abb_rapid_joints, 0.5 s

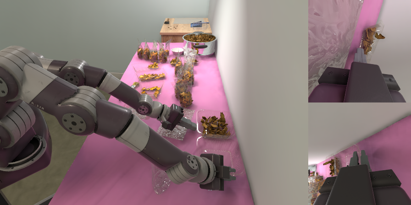R joints 46 31 79 23 91 28 -65, 546 -542 33, 79 -15 -59, -56 -57 -61, 12. L joints -41 85 1 41 0 -8 89, 633 -302 21, 67 -57 -48, 36 -32 88, 0. Torso joints 589. Camera 116 -756 595, 49 68 -56, 80 -60 -4
T_ROB_R: MoveAbsJ [46.0,30.6,78.8,23.0,91.2,27.7,-65.3], vmax, fine, tool0;
T_ROB_R: g_MoveTo 11.5;
T_ROB_L: MoveAbsJ [-40.6,84.8,1.2,40.7,0.2,-8.0,89.5], vmax, fine, tool0;
T_ROB_L: g_MoveTo 0.0;
Set_torso [589.5];

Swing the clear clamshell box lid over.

T_ROB_R: MoveAbsJ [46.2,30.9,78.2,23.3,90.6,28.2,-65.0], vmax, fine, tool0;
T_ROB_R: g_MoveTo 9.7;
T_ROB_L: MoveAbsJ [-40.6,84.8,1.1,40.6,0.2,-7.9,89.4], vmax, fine, tool0;
